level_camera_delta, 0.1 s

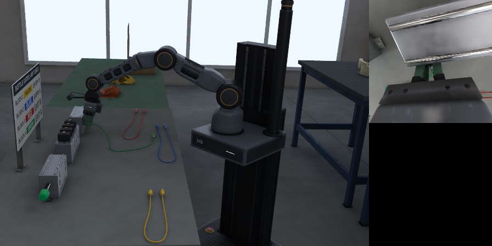R -414 646 1894, -19 98 -2, -9 0 100, 13. Base. Camera 699, 1 32 95, 100 -4 0

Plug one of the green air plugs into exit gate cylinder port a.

R501499500500500501515 B500500500
